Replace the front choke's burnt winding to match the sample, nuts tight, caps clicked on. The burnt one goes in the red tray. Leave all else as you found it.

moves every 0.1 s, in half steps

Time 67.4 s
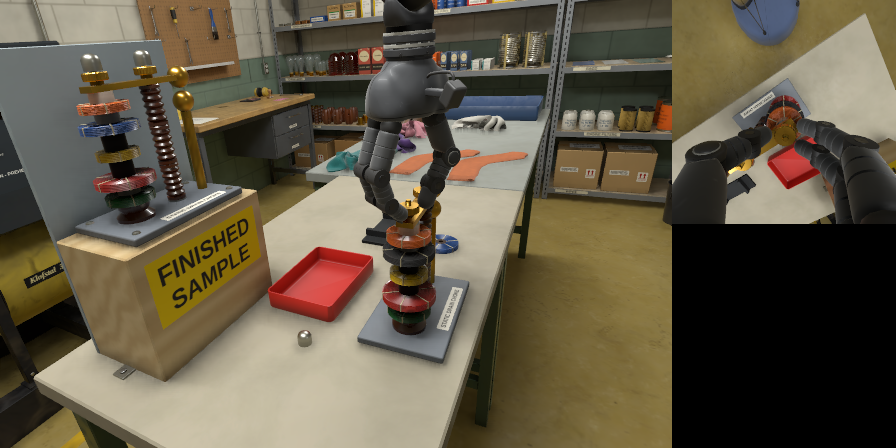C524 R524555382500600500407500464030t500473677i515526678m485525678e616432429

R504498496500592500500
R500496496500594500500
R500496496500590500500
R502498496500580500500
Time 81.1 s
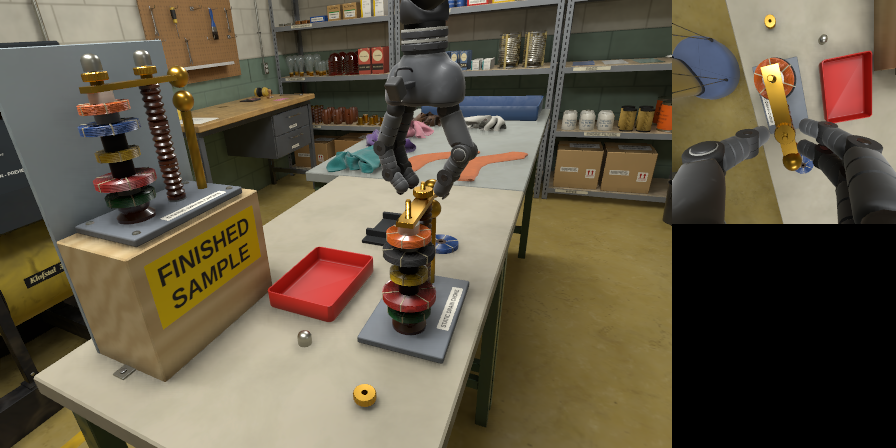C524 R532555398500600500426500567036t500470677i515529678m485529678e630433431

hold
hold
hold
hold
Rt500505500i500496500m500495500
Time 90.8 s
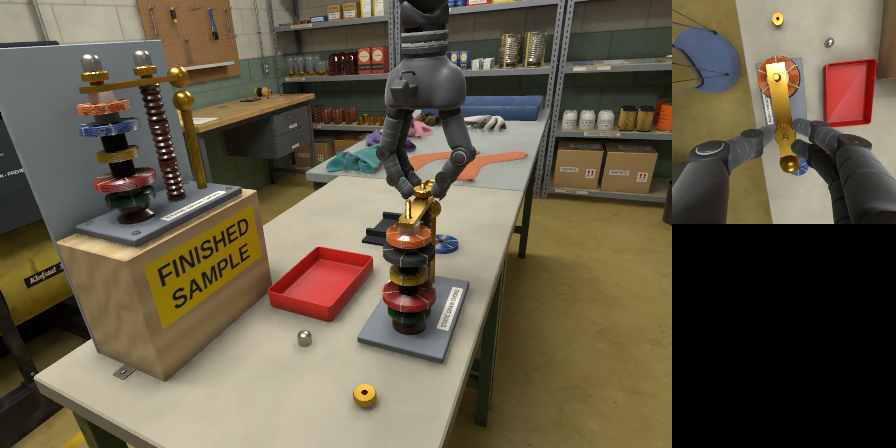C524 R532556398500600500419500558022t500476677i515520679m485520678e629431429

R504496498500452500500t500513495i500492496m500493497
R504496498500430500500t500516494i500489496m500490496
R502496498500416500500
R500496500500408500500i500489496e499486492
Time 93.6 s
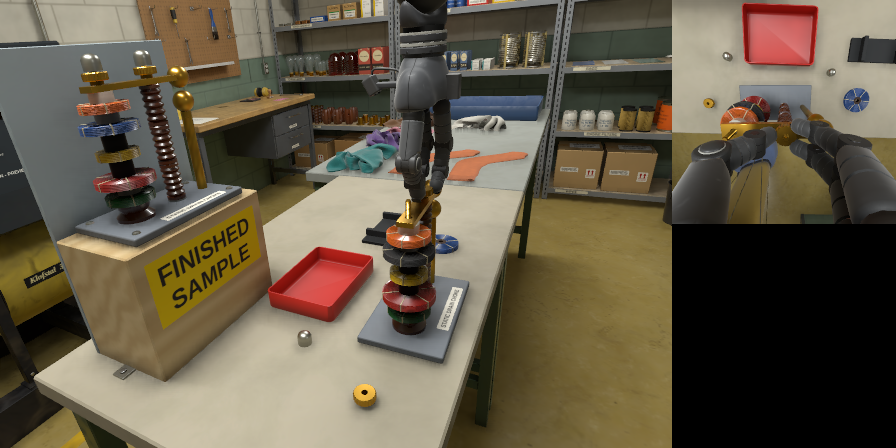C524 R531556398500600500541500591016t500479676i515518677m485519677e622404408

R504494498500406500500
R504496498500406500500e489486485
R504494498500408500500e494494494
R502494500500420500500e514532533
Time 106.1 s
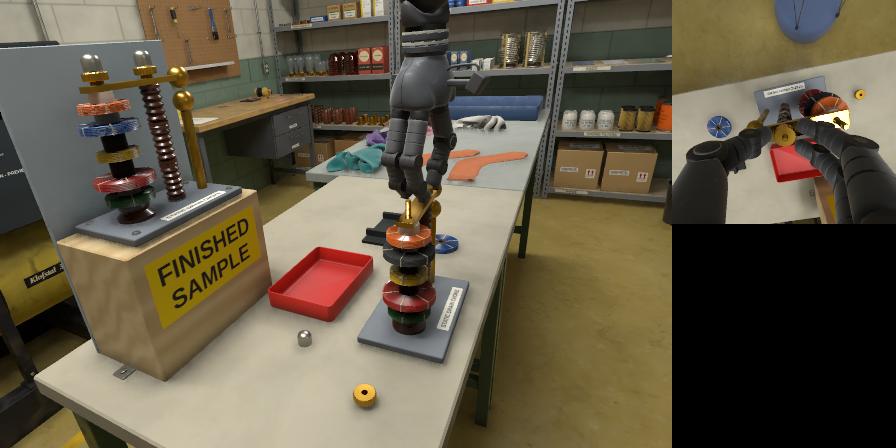C524 R532555399500600500427500432030t500473677i515526678m485525678e630432429

R504496496502594500500
R504496494500592502500
R502498496500594502500
R502498498500594500500
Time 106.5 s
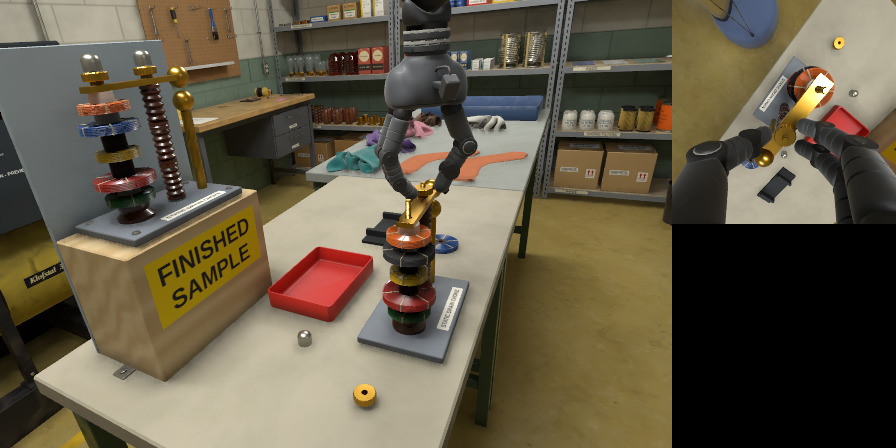C524 R532555398500600500400500496030t500473677i515526678m485525678e631435432

R502498496500594500500
R502496494500584500500e497486492
R502496496500574500500e497466482
R502494496500550502500
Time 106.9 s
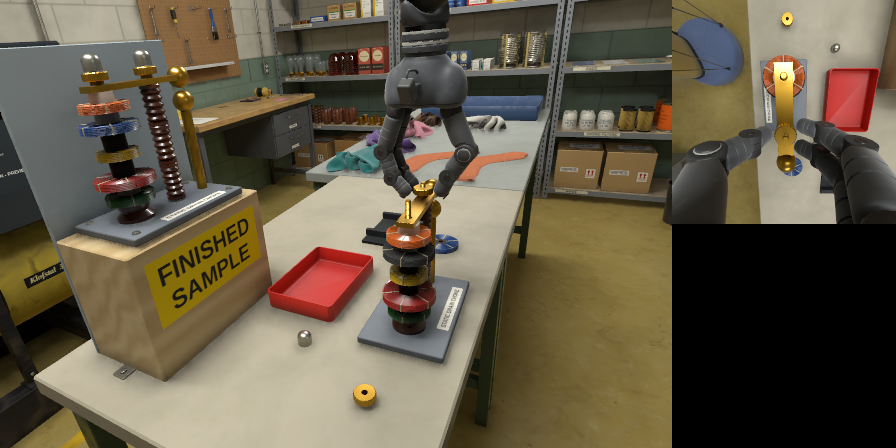C524 R532555398500600500418500557030t500473677i515526678m485525678e630432430

R502498496500522502500
hold
hold
Rt500502500i500499500m500499500
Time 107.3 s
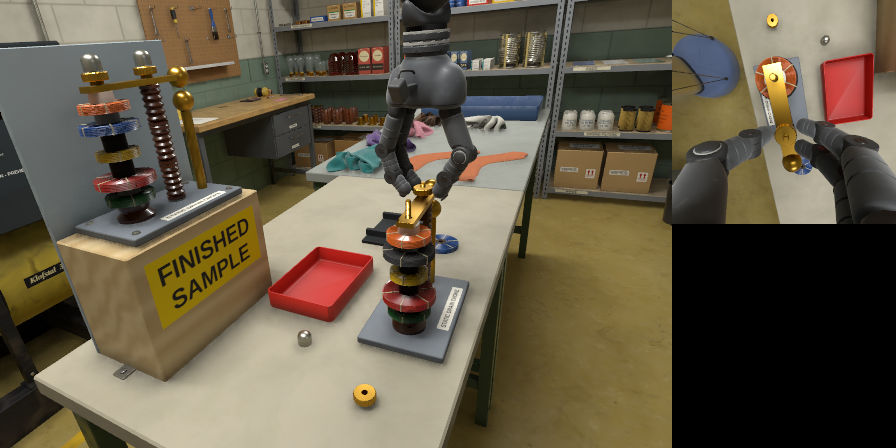C524 R532555398500600500424500565030t500473677i515526678m485525678e630433430

Rt500506500i500495500m500495500
R502496496500498500500
R502496498500496500500t500506500i500495500m500495500
R502496498500492500500t500501500i500495500m500499500
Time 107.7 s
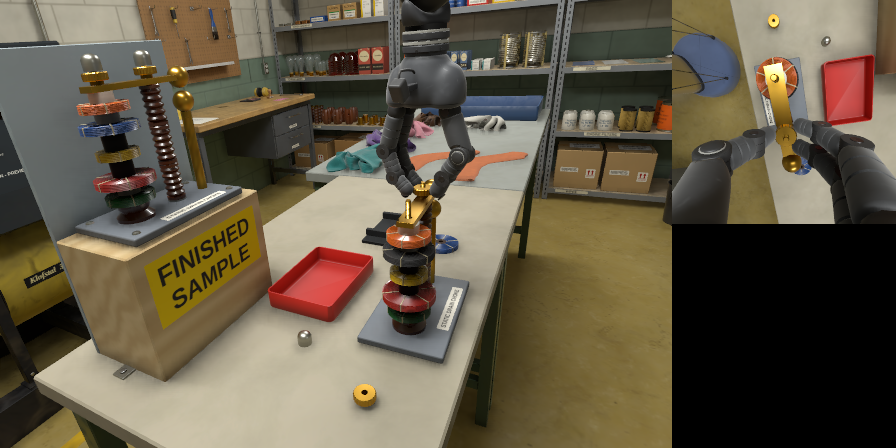C524 R532555398500600500423500564021t500478677i515521678m485522678e630433430

R502496498500486500500i500495500
R502498498500474500500t500503499i500499500m500498500
R502498498500452500500t500509497i500496498m500494498
R502496498500430500500t500513495i500493497m500491497
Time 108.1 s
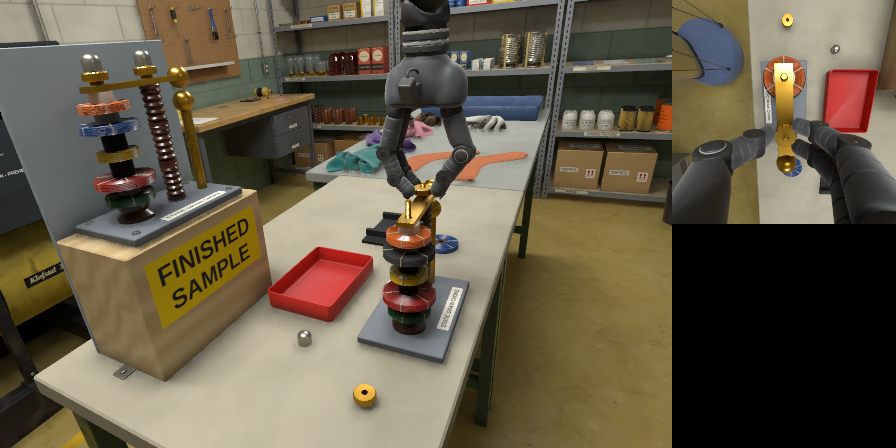C524 R532555398500600500411500546019t500478677i515519678m485521679e630432430

R502496500500414500500t500514495i500492497m500491497e497484490
R502496500500408500500t500514495i500492497m500490497
R500496500502406500500t500515494i500491496m500489496
R500496500500404500500t500516494i500490496
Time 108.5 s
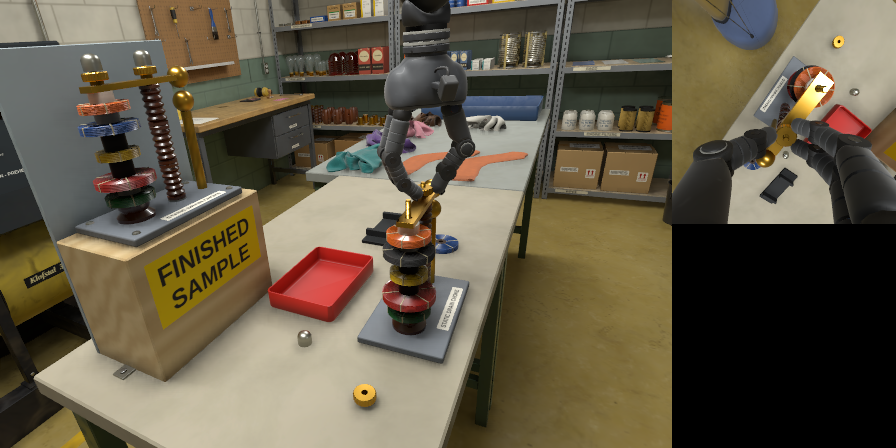C524 R532555398500600500402500480017t500480677i515518678m485520678e630428427

R500494498500404500500m500489496
R500494498500404500500e497484488
R498496498500404500500
R498494498500404500500
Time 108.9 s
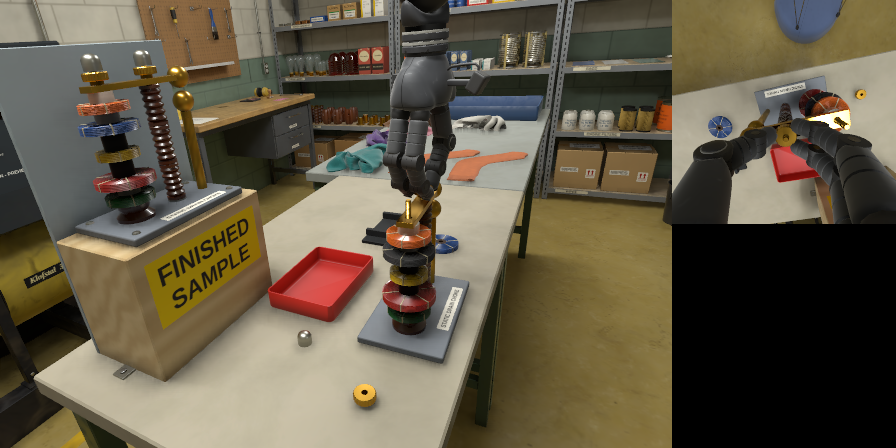C524 R532555399500600500440500420017t500480677i515518677m485520678e629424425

R500494498500404500500
R498496496500402500500e495482488
R498494496500404500500
R500494494500406500500
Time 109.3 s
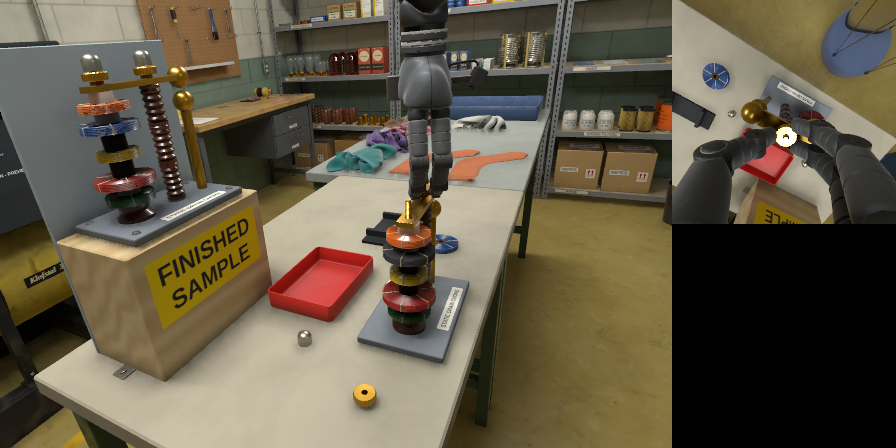C524 R532555399500600500508500400016t500480677i515518677m485519678e627419421

R500496494500404500500
R500494494500404500500e495484488
R500494494498404500500
R502494494498406500500
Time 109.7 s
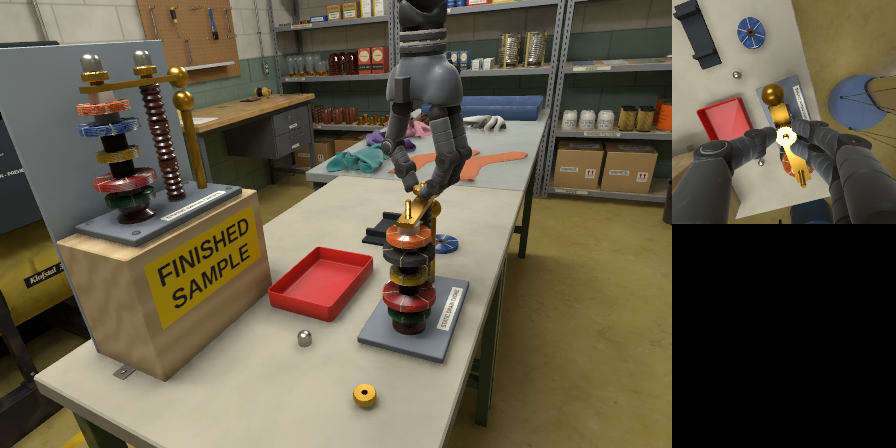C524 R531555399500600500572500431016t500480677i515518677m485519678e626415418

R502494494500406500500e493484486
R502494494500404500500
R502494494500404500500
R504494494500404500500
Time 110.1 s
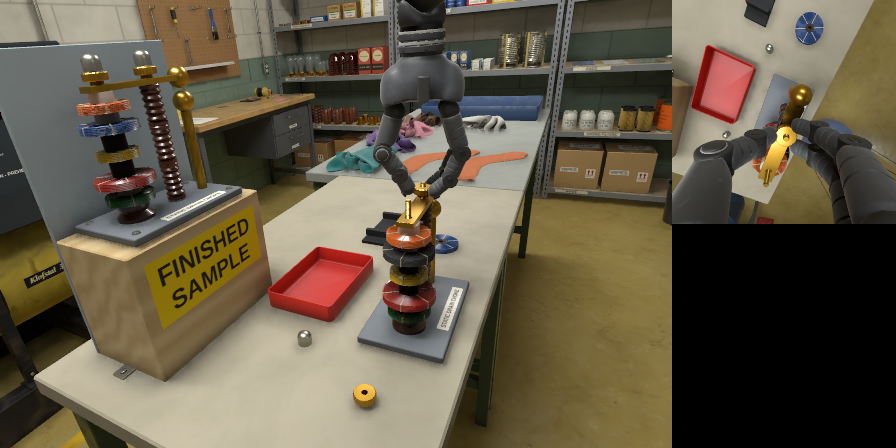C524 R531555399500600500600500496016t500480677i515518678m485520678e625411415

R504494494500404500500e491482483
R504496494500406500500
R504494496500404500500
R504494496500404500500
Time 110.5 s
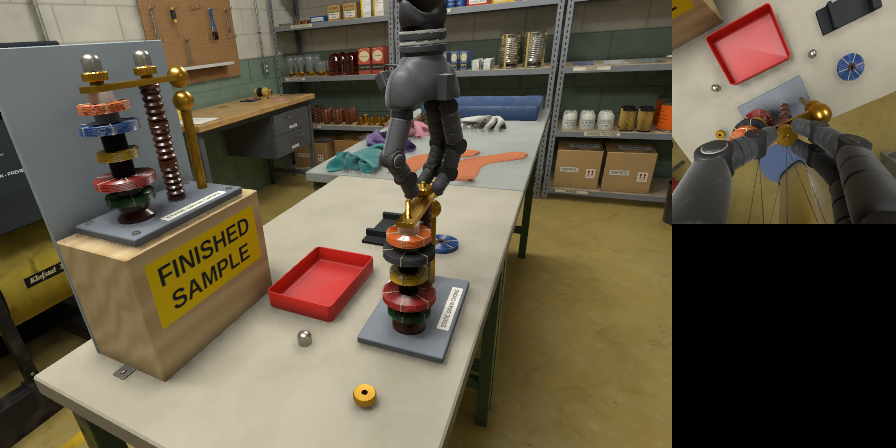C524 R531555398500600500577500563016t500480677i515518678m485520678e623407411

R506494496500404500500
R506494498500404500500e491482481
R504494498500406498500
R504492498500404498500
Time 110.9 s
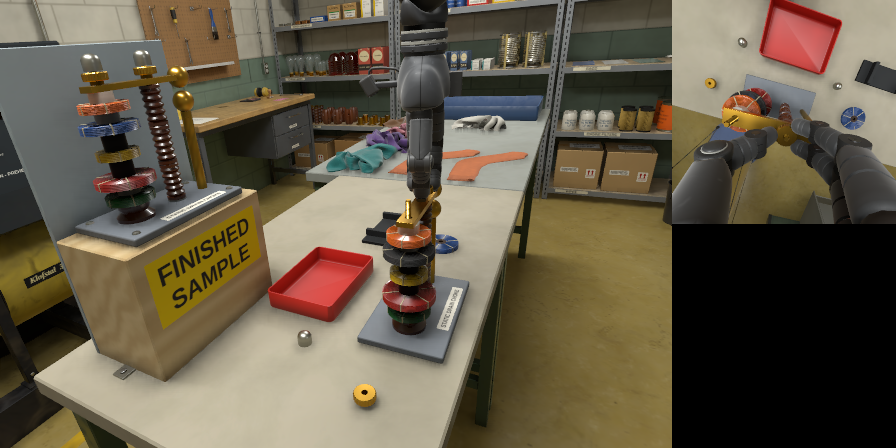C524 R531555398500600500516500599016t500480677i515519678m485520678e621402406

R504492500500406500500e500496496
R504492500500418500500e518530533
R504490500500438500500e528554556
R502494500500468500500e515540539
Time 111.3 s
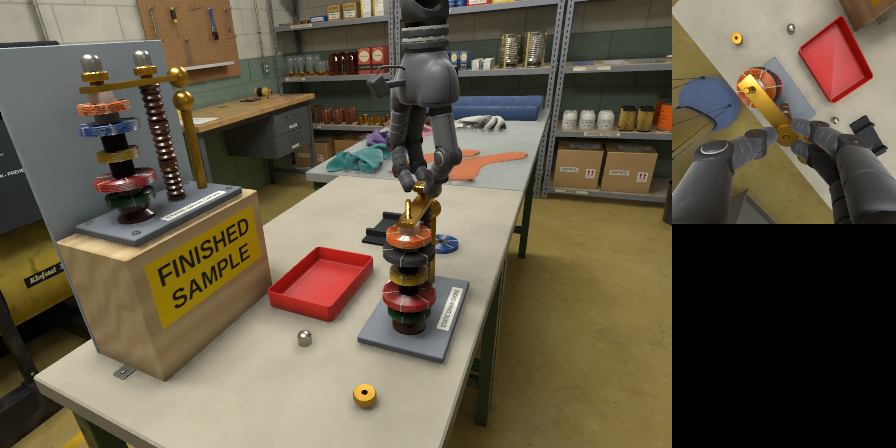C524 R532554398500600500457500590016t500480677i515519678m485520678e625407411

hold
hold
R502498498
R502496498t500514494
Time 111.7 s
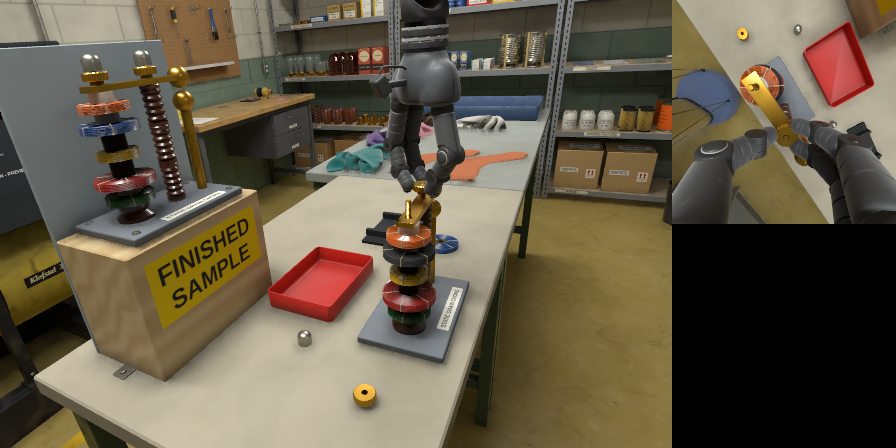C524 R532554398500600500453500588016t500480677i515518677m485520678e625408412

R502488498500500500500t500511496i500493498m500492498
R502476498
R502462498t500512495m500491497
R500456496500502500500t500513495i500491497m500490497
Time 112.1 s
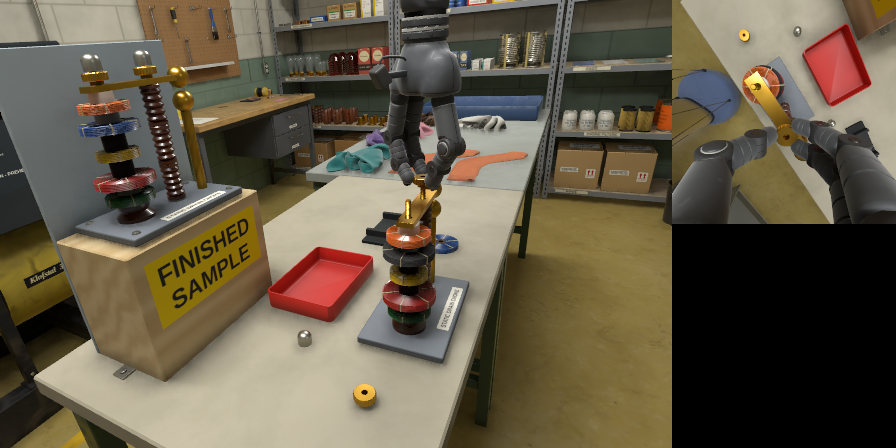C524 R532550398500600500453500588017t500480677i515519678m485520678e627406410

R493460490500508500500t500515494i500490496m500488496
R481470479502518500500t500512496i500491497m500490497e493518516
R462480464502534500500t500510496i500493497m500491497e472534532
R449492455500548500500t500511496i500492498m500490497e447524519
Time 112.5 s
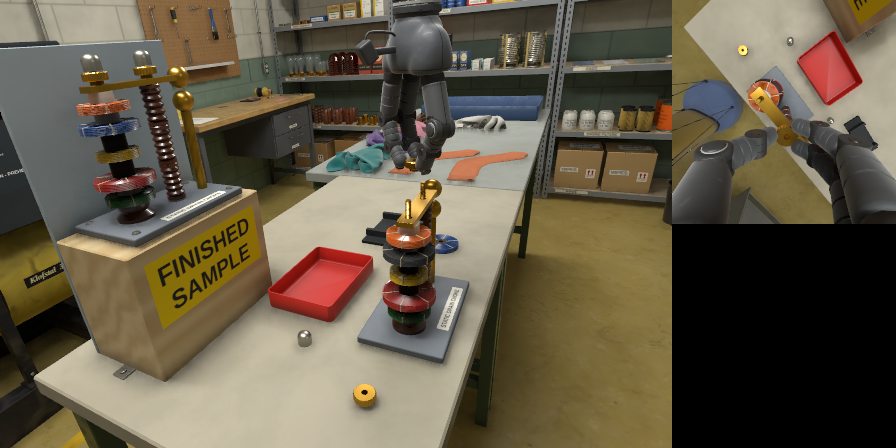C524 R527544394500600500467500594017t500480677i515519678m485520678e625408412

R443502448500554500500t500513495i500491497m500489496e430508502
R440510440500556500500t500514494i500489496m500488495
R440518442500554502500
R440526446500554502500m500488496
